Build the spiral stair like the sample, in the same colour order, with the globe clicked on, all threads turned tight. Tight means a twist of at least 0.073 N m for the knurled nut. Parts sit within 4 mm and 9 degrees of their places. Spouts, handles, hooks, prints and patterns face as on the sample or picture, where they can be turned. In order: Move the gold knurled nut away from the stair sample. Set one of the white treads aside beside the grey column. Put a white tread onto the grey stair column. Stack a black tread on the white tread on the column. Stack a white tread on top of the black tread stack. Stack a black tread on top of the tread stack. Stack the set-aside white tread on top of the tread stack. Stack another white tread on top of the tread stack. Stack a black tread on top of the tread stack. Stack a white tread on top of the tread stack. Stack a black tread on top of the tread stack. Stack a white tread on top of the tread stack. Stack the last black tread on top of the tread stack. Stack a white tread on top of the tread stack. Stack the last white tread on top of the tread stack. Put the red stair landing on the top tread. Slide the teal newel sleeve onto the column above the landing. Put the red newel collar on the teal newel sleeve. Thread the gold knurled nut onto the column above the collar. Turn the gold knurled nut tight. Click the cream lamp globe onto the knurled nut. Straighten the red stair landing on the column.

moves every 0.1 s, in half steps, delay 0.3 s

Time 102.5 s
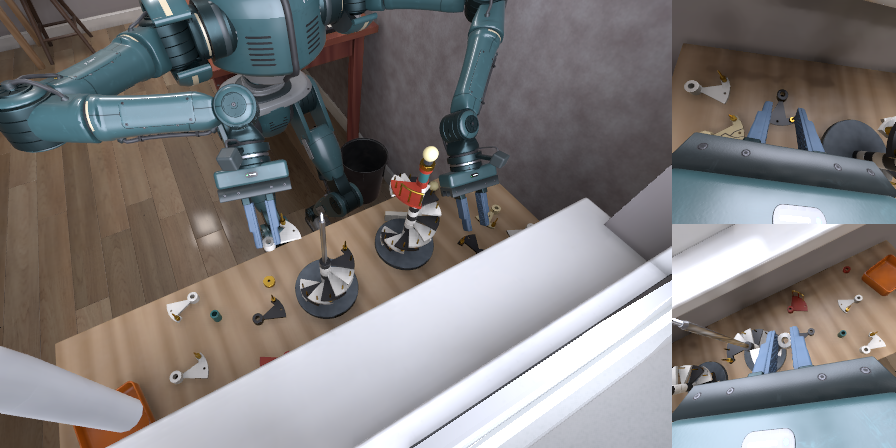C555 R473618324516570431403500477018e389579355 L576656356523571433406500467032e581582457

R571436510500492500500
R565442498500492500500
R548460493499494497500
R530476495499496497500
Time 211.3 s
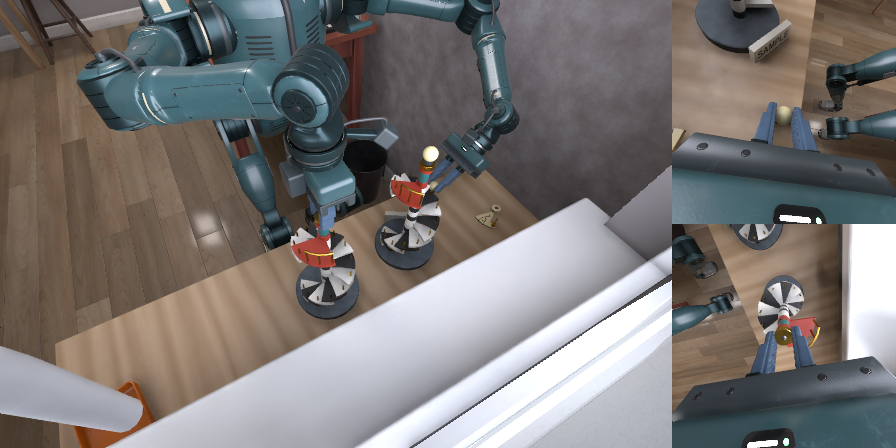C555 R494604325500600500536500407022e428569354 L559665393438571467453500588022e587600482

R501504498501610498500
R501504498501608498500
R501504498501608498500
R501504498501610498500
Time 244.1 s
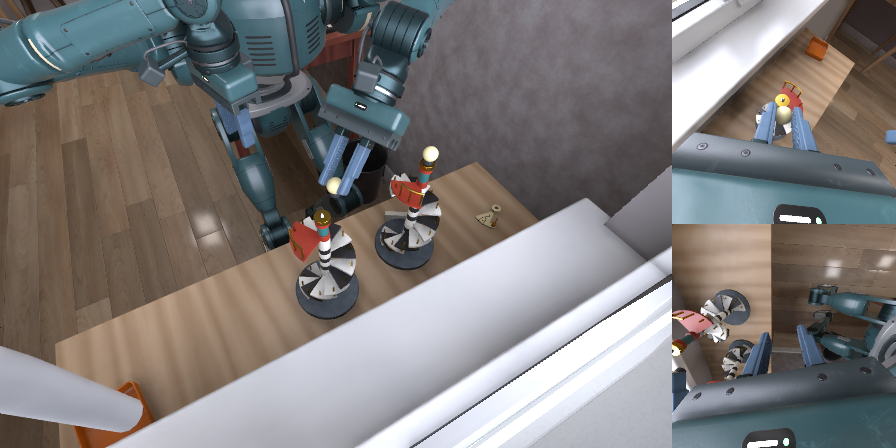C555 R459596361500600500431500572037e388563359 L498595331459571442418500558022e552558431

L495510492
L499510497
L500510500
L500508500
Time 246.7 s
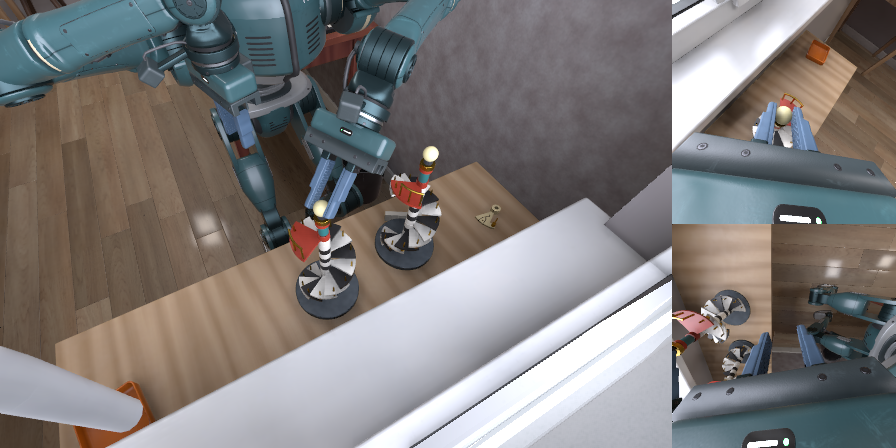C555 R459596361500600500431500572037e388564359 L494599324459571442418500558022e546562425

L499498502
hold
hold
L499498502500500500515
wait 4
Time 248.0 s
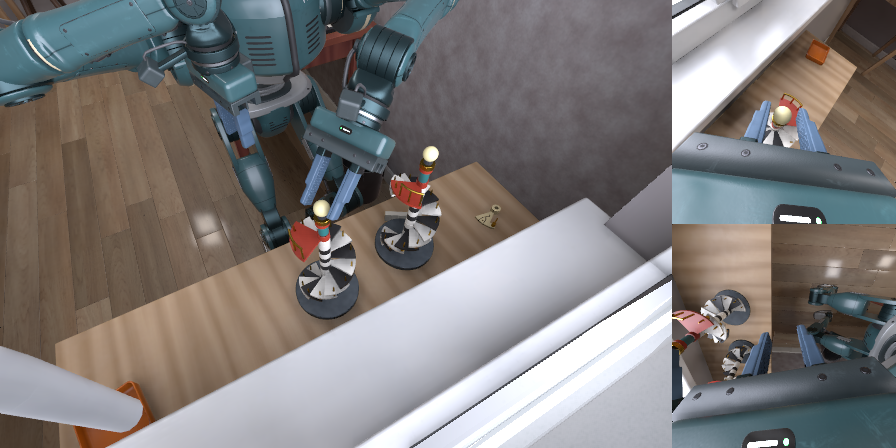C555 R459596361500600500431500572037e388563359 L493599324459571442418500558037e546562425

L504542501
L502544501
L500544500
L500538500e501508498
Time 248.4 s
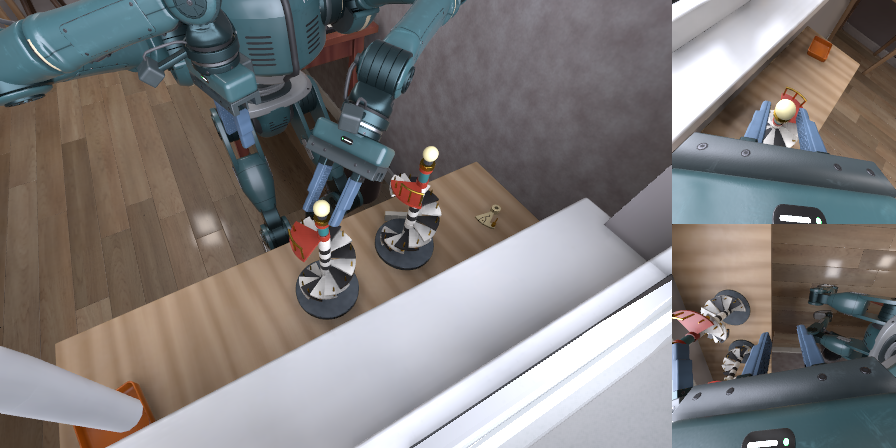C555 R459596361500600500431500572037e388563359 L494605325459571442418500558037e547564425

L500530500
L499514502
hold
L500500500
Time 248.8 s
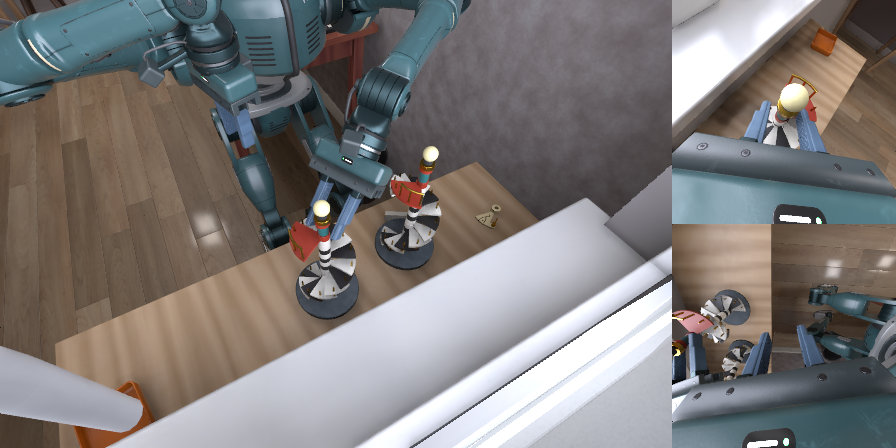C555 R459596361500600500431500572037e388563359 L494613325459571442418500558037e548567425

L500500500500500500463
hold
L500500500
hold
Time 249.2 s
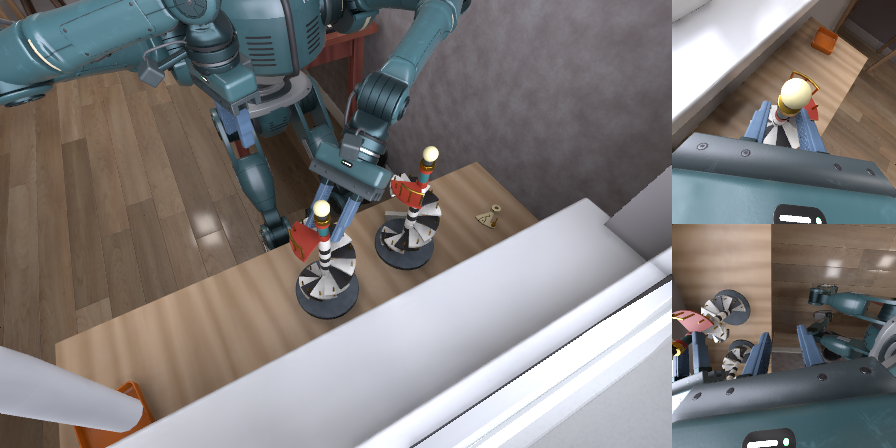C555 R459596361500600500431500572037e388564359 L494614325459571442418500558035e548567425

hold
hold
hold
hold
L500500500500492500500
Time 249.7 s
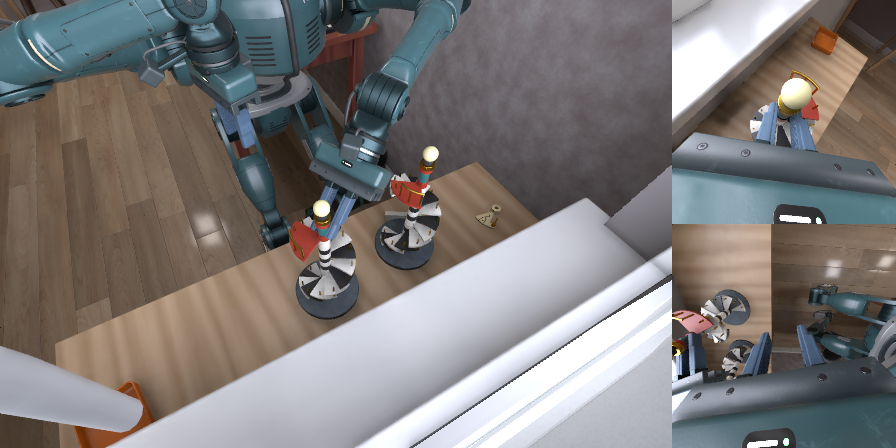C555 R459596361500600500431500572037e388564359 L494614325459571442418500558018e548567425

L501500498500484500500
L499500497500474500500
L499500497500466500500
L499500497500462500500
L498500499500460500500
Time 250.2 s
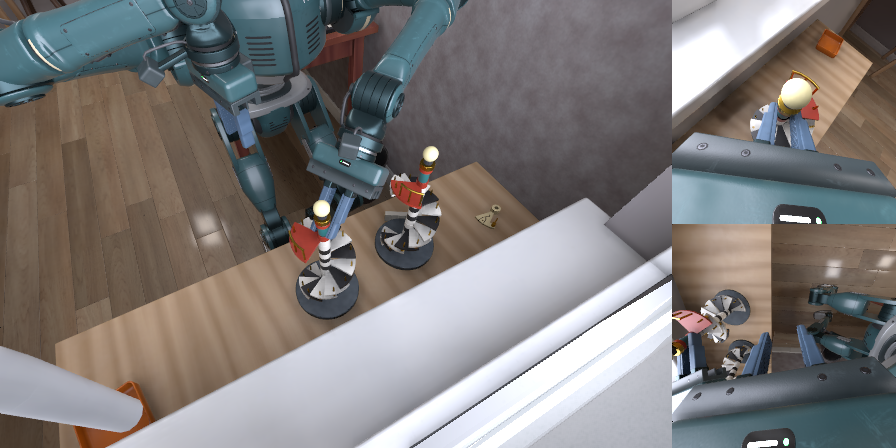C555 R459596361500600500431500572037e388564359 L494615325464571439414500551018e547565425

L500500500500460500500
L501500498500460500500e435460502
L503500499500458500500e447478499
L503500499500458500500e459492495
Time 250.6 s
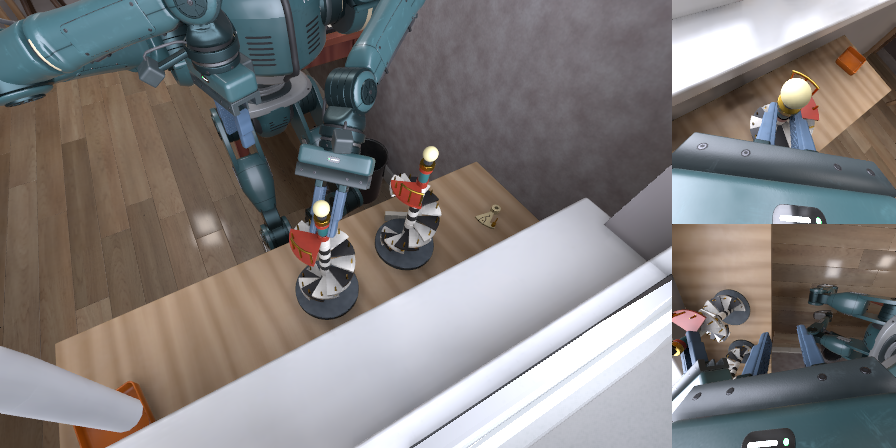C555 R459596361500600500431500572037e388564359 L494614325482571432403500526018e537552426

L502500501499462502500e469500492
L500500500499466502500e474506490
L500500500499470502500e483512489
L500500500500476500500e491514490
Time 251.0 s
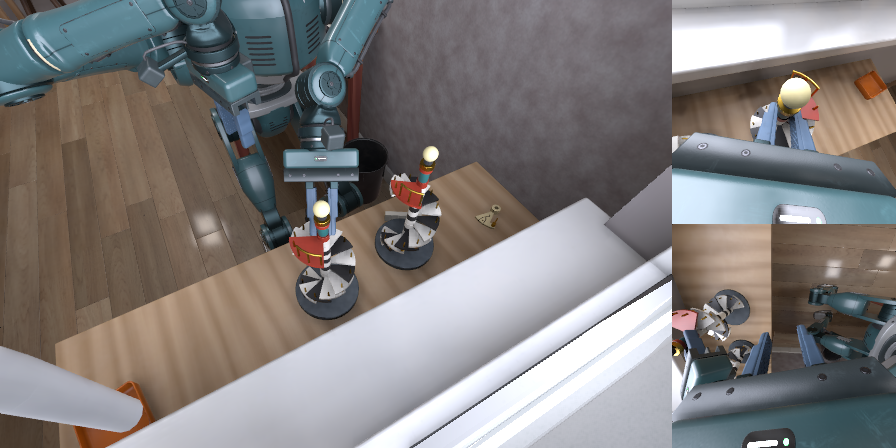C555 R459596361500600500431500572037e388563359 L495614325505571429400500493018e524546425

L502500501500484500500
L502500501500492500500e502510494
hold
hold
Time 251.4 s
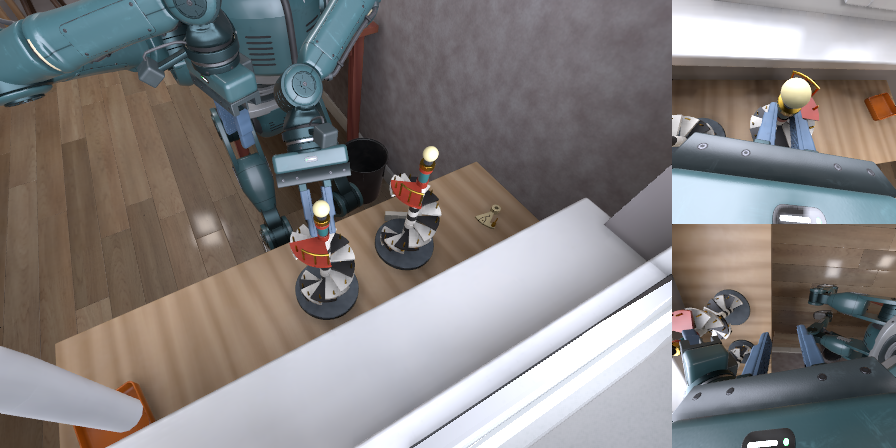C555 R459596361500600500431500572037e388563359 L495614325517571431403501477018e521548424

hold
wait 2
L500500500500510500500e523508501
L500500500500522500500e547516501
L500500500502532501500
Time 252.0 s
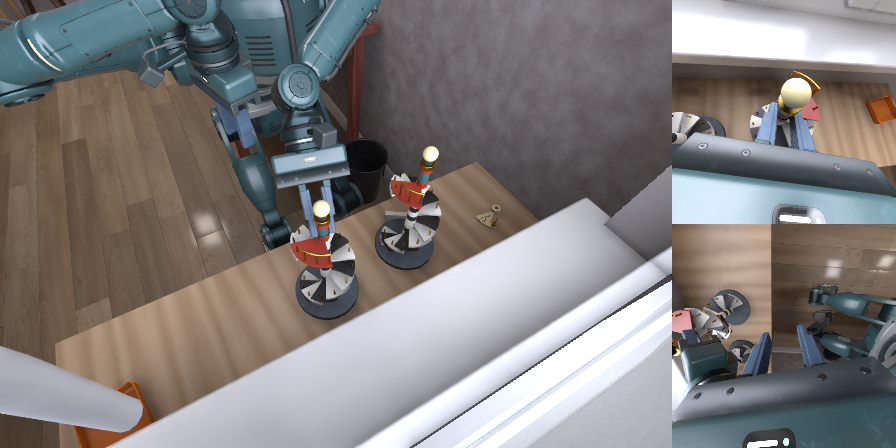C555 R459596361500600500431500572037e388563359 L495614325518570431403500475018e522549423

L500500500500536500500
L500500500500538500500
L500500500500538500500
L500500500500534500500
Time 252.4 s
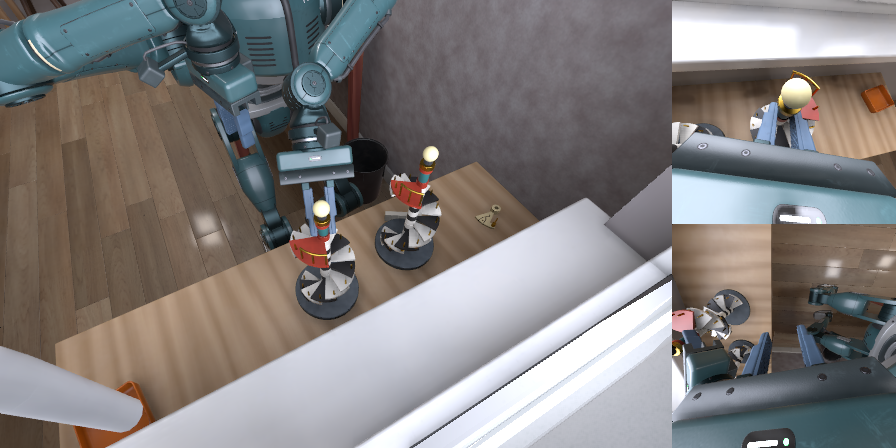C555 R459596361500600500431500572037e388564359 L495614325508571430401500490018e530552423

L500500500500526500500
L500500500500518500500
L500500500500512500500
hold
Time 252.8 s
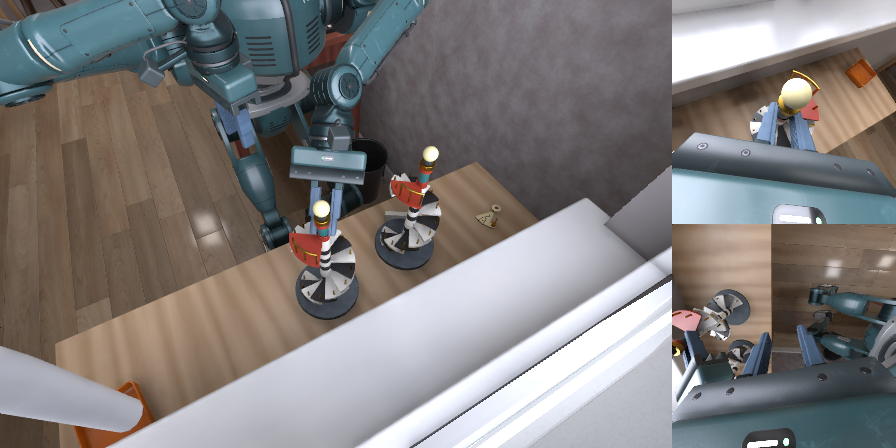C555 R459596361500600500431500572037e388564359 L494614325488570430401500517018e540556425

hold
hold
L500500500500494500500
L500500500500488500500
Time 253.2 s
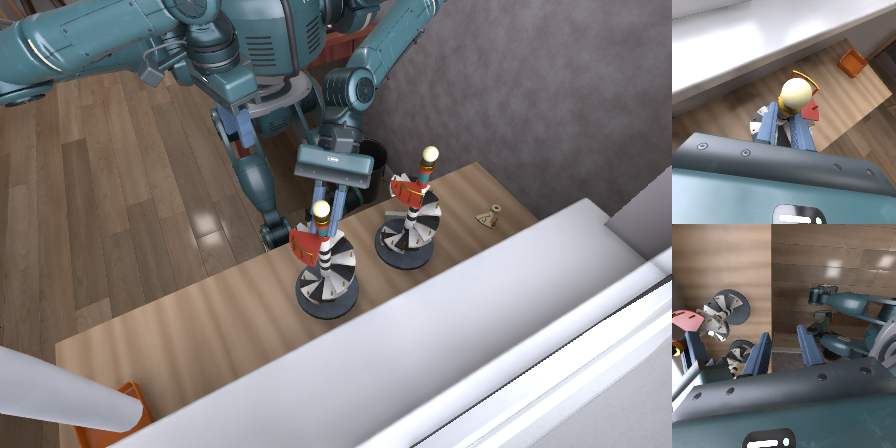C555 R459596361500600500431500572037e388564359 L494614325481570432404500526018e543559425

L500500500501486498500
L500500500500488500500
L501500498500492500500
L500500500500496500519
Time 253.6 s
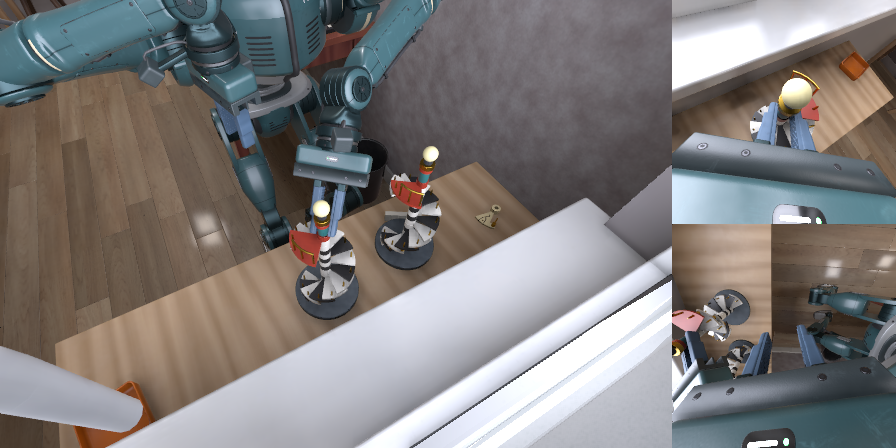C555 R459596361500600500431500572037e388564359 L494614325484570431402500522018e542558425

hold
hold
hold
hold
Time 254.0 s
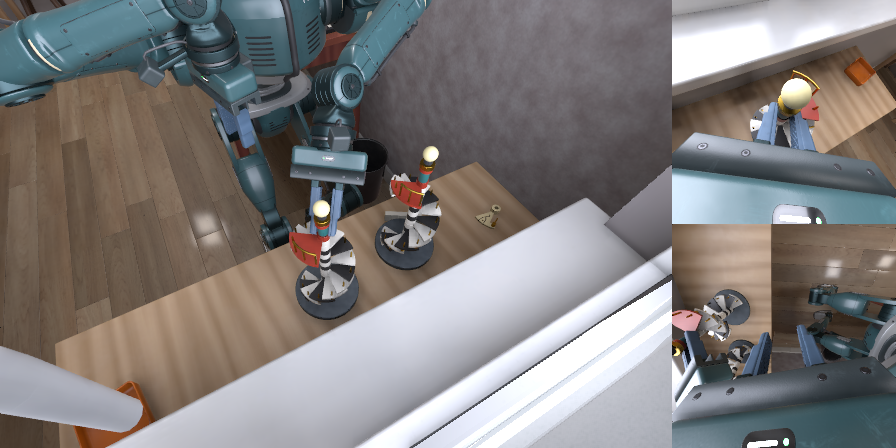C555 R459596361500600500431500572037e388564359 L495614325489571430401500516022e540556425

hold
L502492507
L502482516
L505466532
L510452545
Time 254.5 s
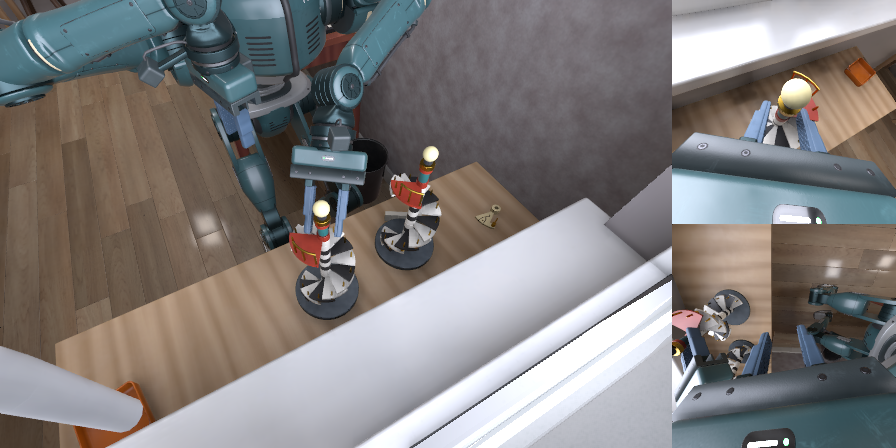C555 R459596361500600500431500572037e388564359 L494614325489571430401500516037e540556425

L518444552
L529442552e535458552
L545444550e542466557
L558444548e551478561
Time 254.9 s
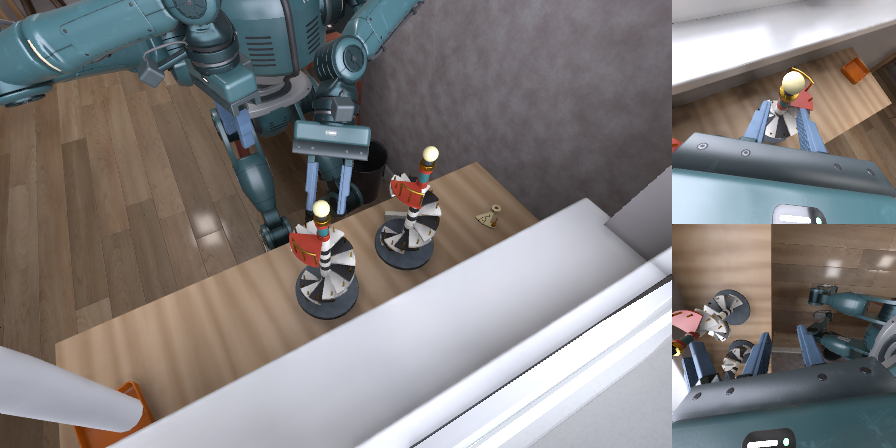C555 R459596361500600500431500572037e388564359 L496606333489570430401500516037e543551430

L561448543e549488556
L553454536e542492551
L537468527e529496537
L521482517e517498522
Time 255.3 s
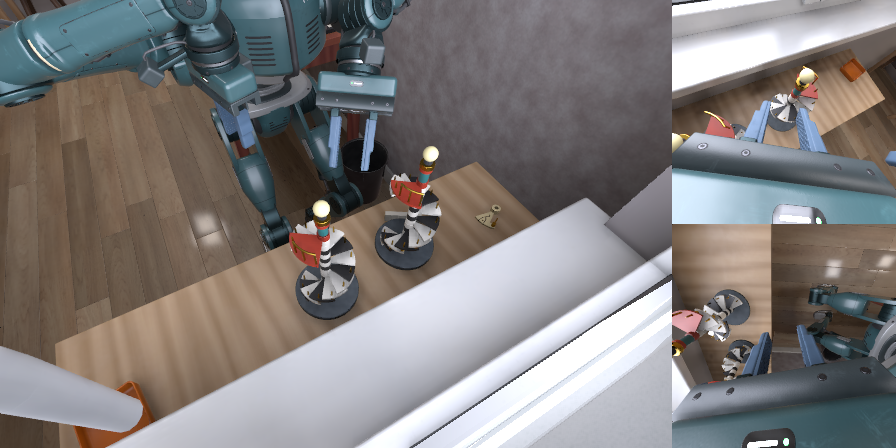C555 R459596361500600500431500572037e388564359 L506594343489570430401500516037e552543442

L510490506e507500509
L504496501e503500503
hold
hold
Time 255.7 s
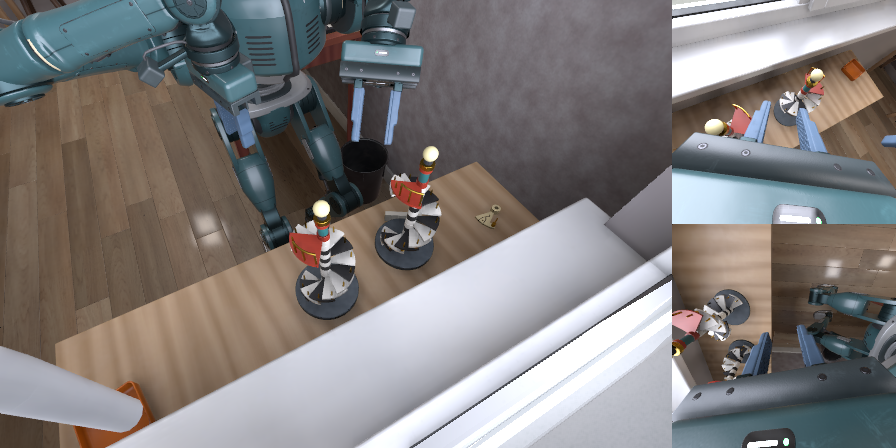C555 R459596361500600500431500572037e388563359 L513588348489571430401500516037e559542450

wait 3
L500500500500502500500
hold
L500500500500500500500
hold
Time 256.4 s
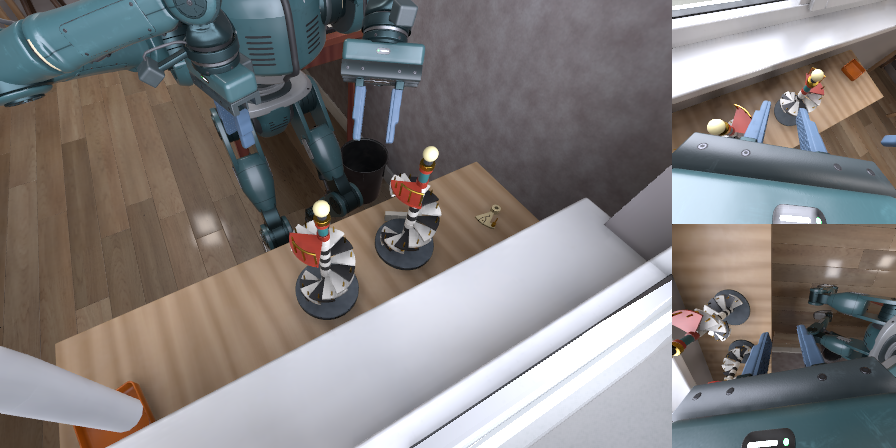C555 R459596361500600500431500572037e388563359 L513588348489571430401500516037e559542451

hold
hold
hold
hold
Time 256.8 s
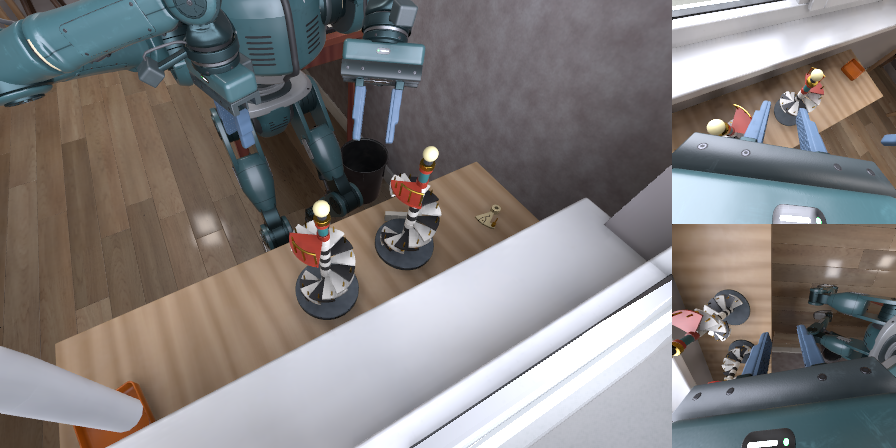C555 R459596361500600500431500572037e388563359 L513588348488571430401500516037e559542451

hold
hold
hold
hold
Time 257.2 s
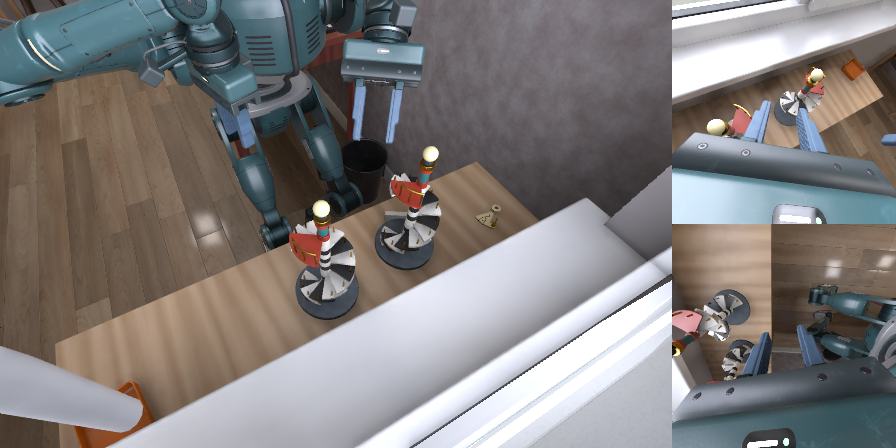C555 R459596361500600500431500572037e388563359 L513588349489571430401500516037e559542451

done
